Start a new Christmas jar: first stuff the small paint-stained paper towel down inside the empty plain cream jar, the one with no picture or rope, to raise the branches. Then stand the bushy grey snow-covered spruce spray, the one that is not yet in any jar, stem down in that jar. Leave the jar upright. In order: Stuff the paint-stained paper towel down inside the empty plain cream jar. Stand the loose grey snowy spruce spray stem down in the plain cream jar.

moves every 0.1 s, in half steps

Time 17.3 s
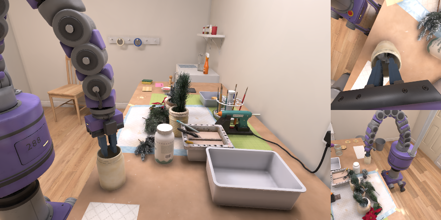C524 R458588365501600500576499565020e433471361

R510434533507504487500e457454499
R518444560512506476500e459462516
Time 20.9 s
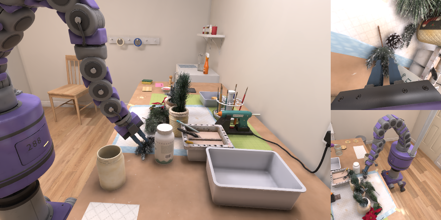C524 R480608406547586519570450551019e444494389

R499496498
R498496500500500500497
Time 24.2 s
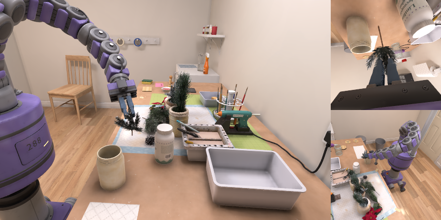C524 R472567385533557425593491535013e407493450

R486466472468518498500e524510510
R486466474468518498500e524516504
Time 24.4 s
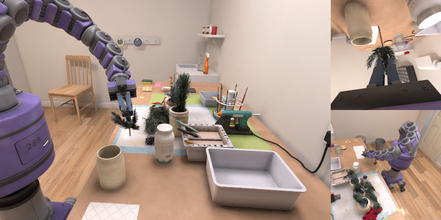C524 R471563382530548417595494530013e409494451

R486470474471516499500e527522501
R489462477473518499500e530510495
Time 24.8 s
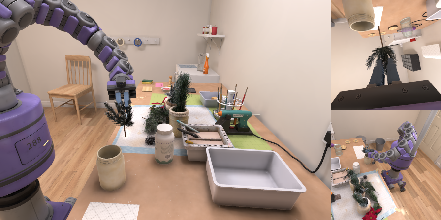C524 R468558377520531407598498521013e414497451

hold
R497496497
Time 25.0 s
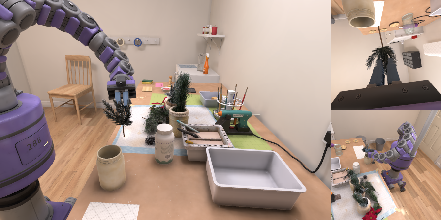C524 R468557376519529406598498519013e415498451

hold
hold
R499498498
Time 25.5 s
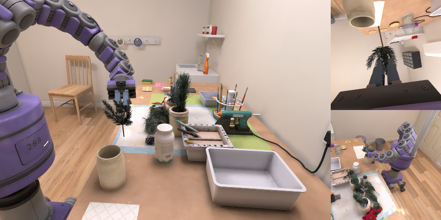C524 R468557376519529406598499519013e415498451

R476508473e500506502
R460516461
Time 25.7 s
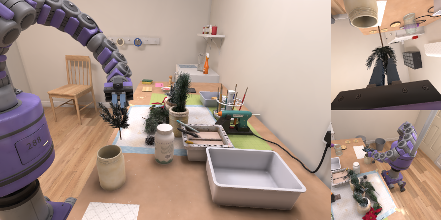C524 R465558373519528406598499519013e415499451

R451530457
R459546473
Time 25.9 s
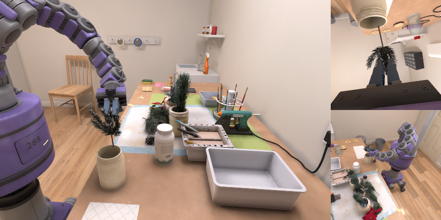C524 R460563368519528406598499519013e413502451

R476558498
R490562514e542524506
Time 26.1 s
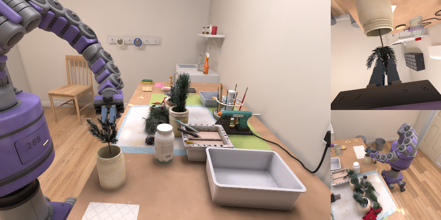C524 R458570369519528406598498519013e412508452

R496558517e555512503
R499548514e537522501
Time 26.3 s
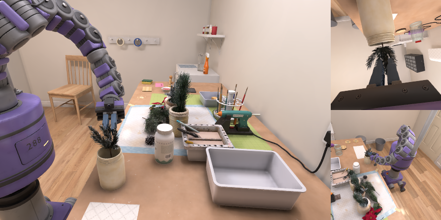C524 R458576371519528406598499519013e418509453

R497532505e516524500
R498518501
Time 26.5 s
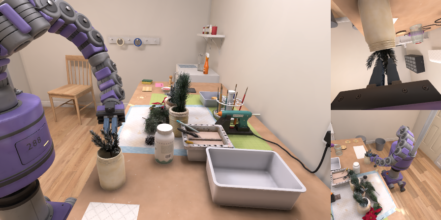C524 R458579372519528406598499519013e419512453

R498506500
hold
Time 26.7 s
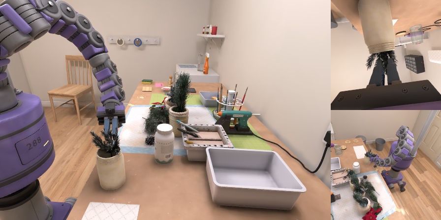C524 R458580372519528406598499519013e420513453

hold
hold
R496498499500500500517
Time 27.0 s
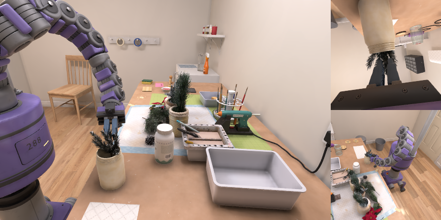C524 R458580372519528406598499519013e420513453

hold
hold
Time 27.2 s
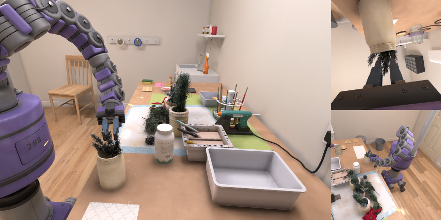C524 R458580372519528406598499519027e420513453

hold
R499496498
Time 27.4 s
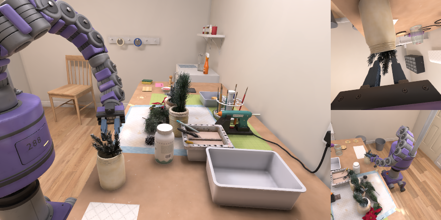C524 R458580372519528406598499519030e420513453

hold
R496488507
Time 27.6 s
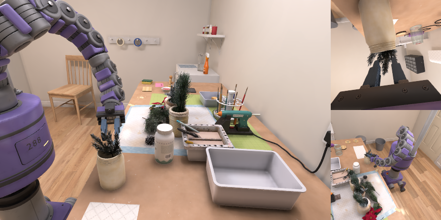C524 R458580372519528406598499519030e420513453

R494474523
R491460535
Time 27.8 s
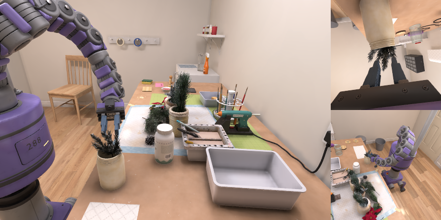C524 R457577375519529406598499519030e418511455

R490456541
R490454549500502500540
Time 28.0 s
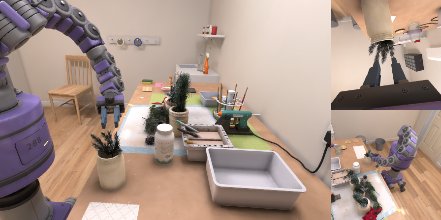C524 R456572380519529406598499519030e415506457

R487452559500502500540
R486452556498500500540
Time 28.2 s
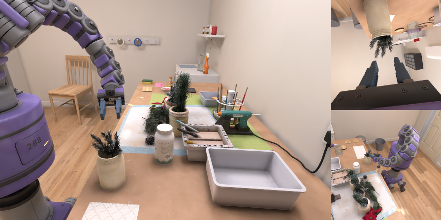C524 R455566387519529406598499519046e412501460

R488460547498500500540
R491474529500500500540
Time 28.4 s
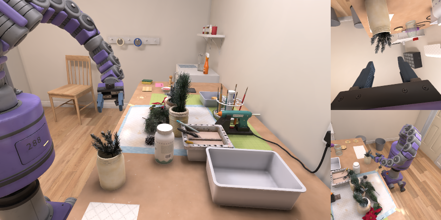C524 R454563392519529406598499519064e409498462

R495490511500500500534
hold
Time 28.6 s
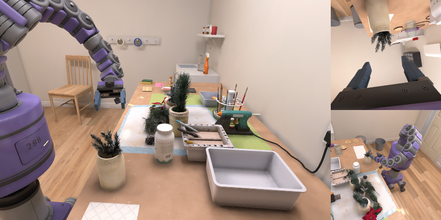C524 R453562393519529406598499519082e408496463

hold
hold
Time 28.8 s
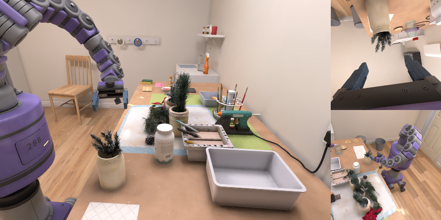C524 R453562393519528406598499519094e408497463

hold
hold
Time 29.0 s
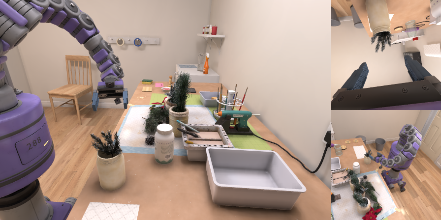C524 R454563393519528406598499519094e408497463

hold
hold
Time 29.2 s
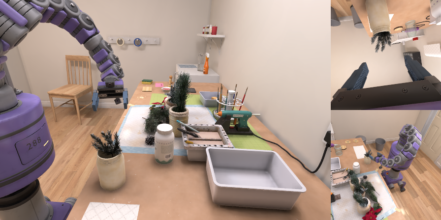C524 R454563393519528406598499519094e408497463

hold
hold
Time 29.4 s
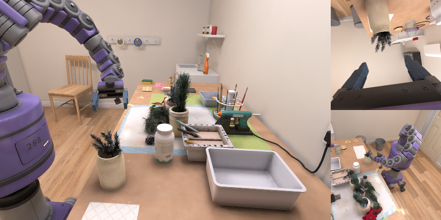C524 R454563393519528406598499519094e408497463

hold
hold
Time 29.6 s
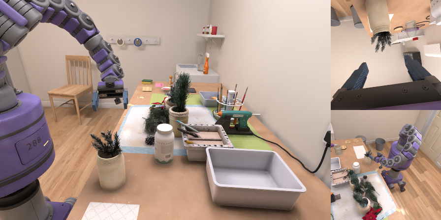C524 R454563393519528406598499519094e408497463

done
